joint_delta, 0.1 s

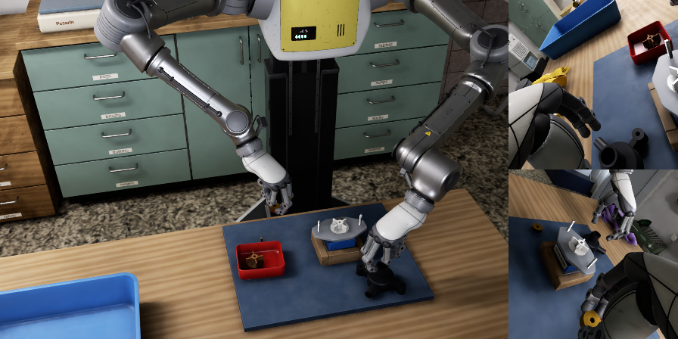R joints 85 66 -109 114 -133 25 -125, 533 -194 125, 0 0 -100, 78 63 0, 16, tips 16 33 133, 26 64 135, 6 68 135, -11 47 60. L joints 77 33 -92 76 97 -30 -14, 730 20 98, 0 0 -100, -40 92 0, 54, tips 13 -16 134, 26 -85 136, 7 -86 135, -11 -43 71. Torso joints 742. Base. Camera 1642 -366 1061, -80 9 -59, 13 99 -3

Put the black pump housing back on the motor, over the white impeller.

R500500500500500500500485t499526490i498489496m500484493r500500500 L495498504495505496486496t501496500i500503500m500503500r500499500 B500500500
